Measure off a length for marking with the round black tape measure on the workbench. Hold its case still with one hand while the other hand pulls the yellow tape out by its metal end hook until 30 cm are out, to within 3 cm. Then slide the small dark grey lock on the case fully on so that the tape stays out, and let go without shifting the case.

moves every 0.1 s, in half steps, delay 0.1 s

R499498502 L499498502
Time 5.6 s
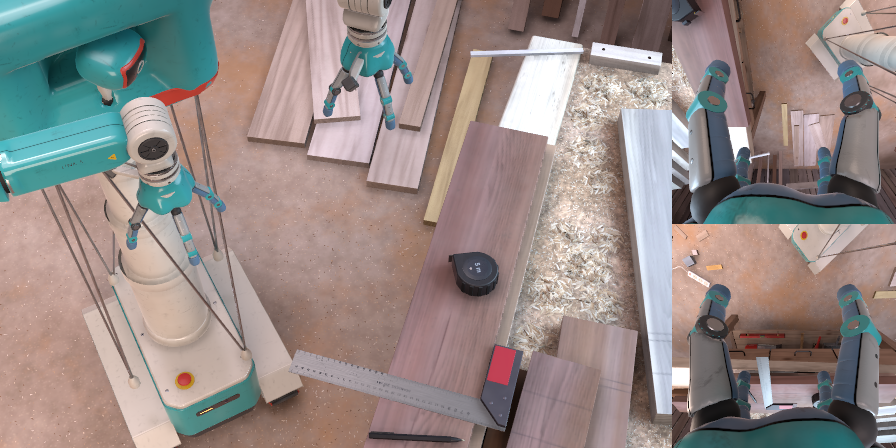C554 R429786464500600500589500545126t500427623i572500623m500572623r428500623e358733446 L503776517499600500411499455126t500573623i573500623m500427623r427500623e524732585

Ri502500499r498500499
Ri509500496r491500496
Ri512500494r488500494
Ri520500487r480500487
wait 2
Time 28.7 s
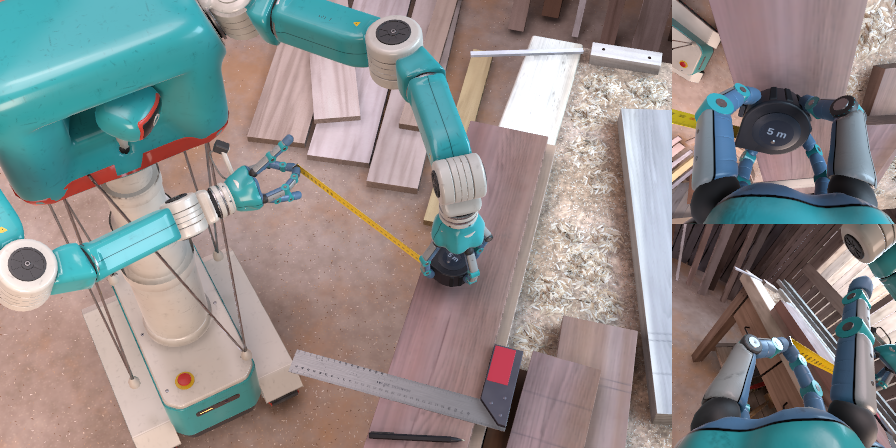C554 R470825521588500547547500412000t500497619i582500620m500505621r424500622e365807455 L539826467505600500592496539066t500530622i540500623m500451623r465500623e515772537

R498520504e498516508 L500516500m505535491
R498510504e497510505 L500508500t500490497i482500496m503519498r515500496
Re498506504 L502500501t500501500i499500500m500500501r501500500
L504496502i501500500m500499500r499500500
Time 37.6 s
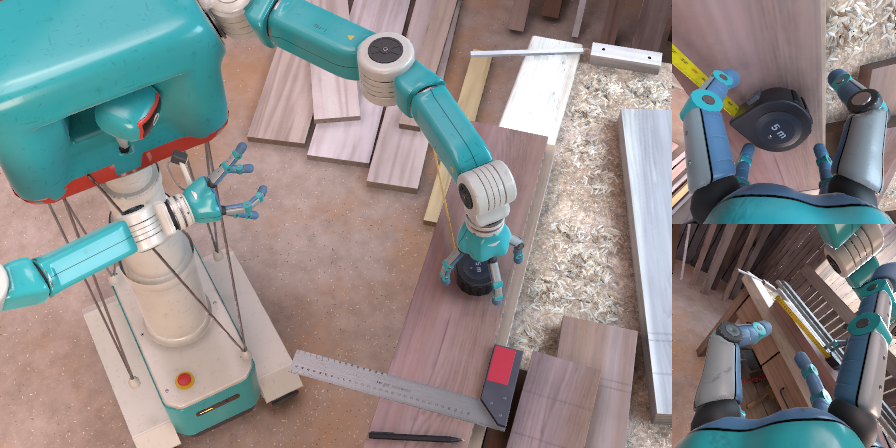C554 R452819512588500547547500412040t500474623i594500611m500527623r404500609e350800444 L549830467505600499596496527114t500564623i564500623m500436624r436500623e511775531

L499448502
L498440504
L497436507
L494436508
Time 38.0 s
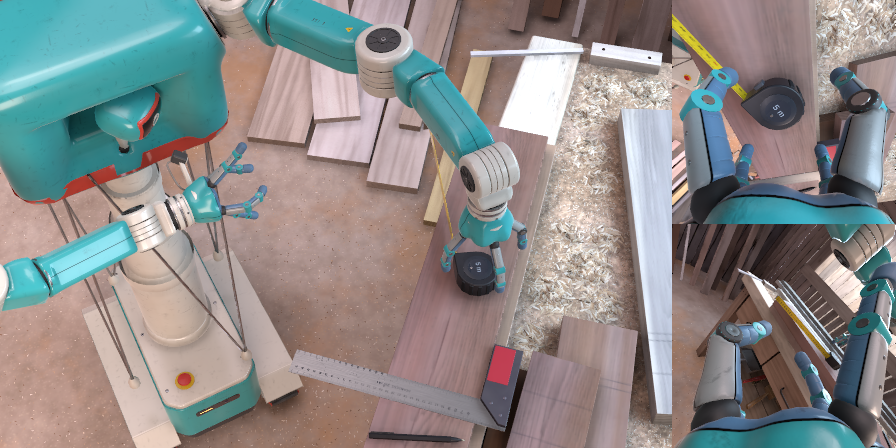C554 R452819512588500547547500412040t500474623i594500611m500527623r404500609e350800444 L549817467505600499596496527117t500565623i565500623m500435624r435500623e511768531

L491442515
L487452523
L488468525
L491482520
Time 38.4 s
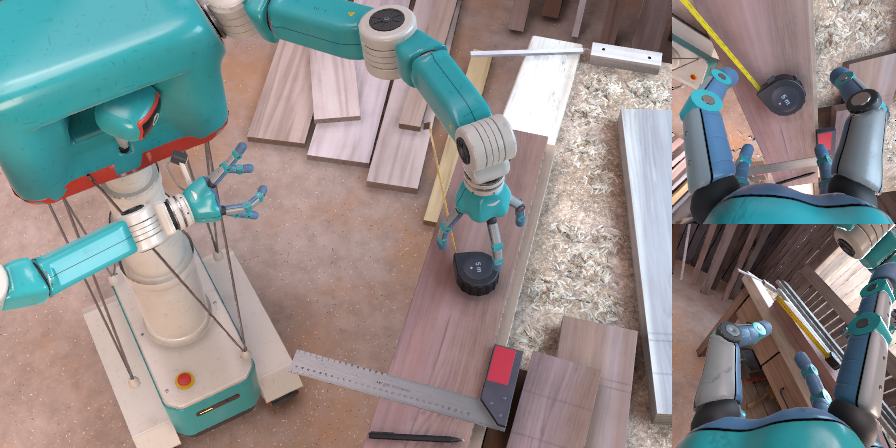C554 R452819512588500547547500412040t500474623i594500611m500527623r404500609e349800444 L547807471505600499596496527117t500565623i565500623m500435624r435500623e514763537

L494490513
hold
hold
hold
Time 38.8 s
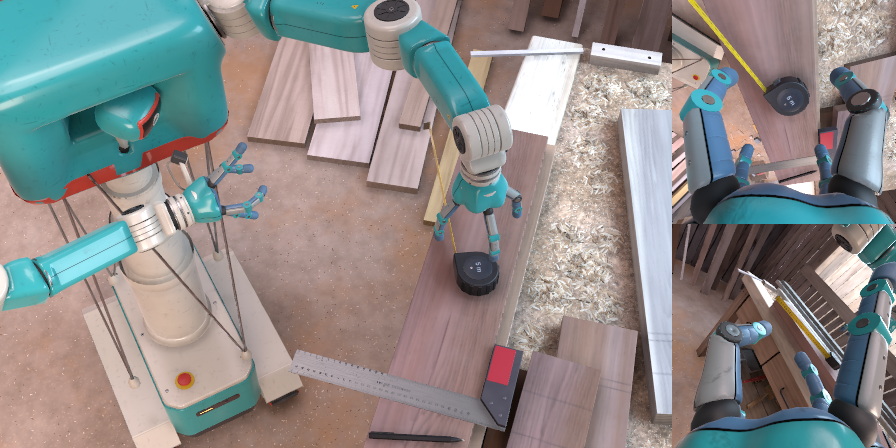C554 R452819512588500547547500412040t500474623i594500611m500527623r404500609e349800444 L546806472505600499596496527117t500565623i565500623m500435624r435500623e515762539

hold
hold
hold
hold
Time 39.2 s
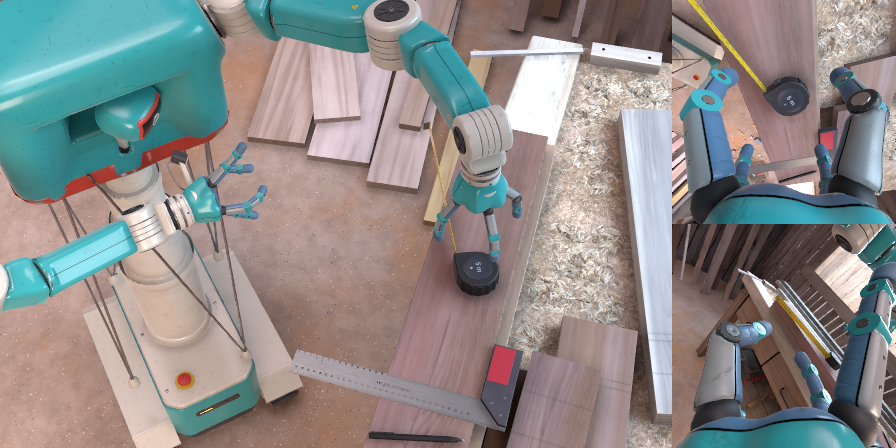C554 R452819512588500547547500412040t500474623i594500611m500527623r404500609e350800444 L546806472505600499596496527117t500565623i565500623m500435624r435500623e515763539

hold
hold
hold
hold
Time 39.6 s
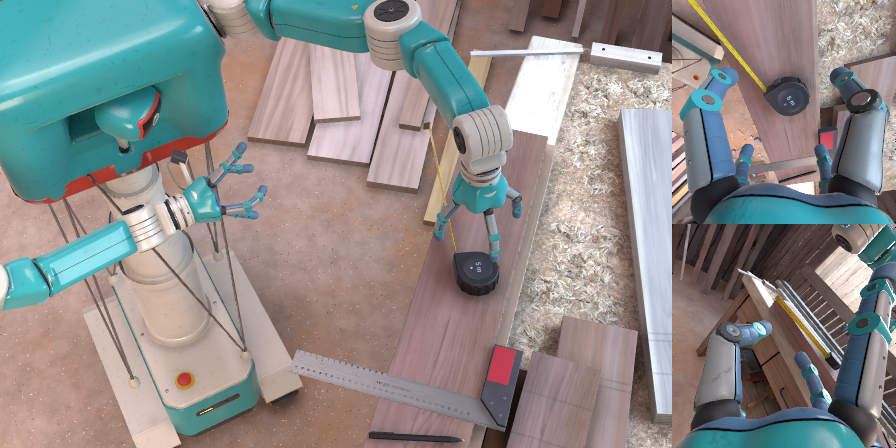C554 R452819512588500547547500412040t500474623i594500611m500527623r404500609e350800444 L546806472505600499596496527117t500565623i565500623m500435624r435500623e515763539

done
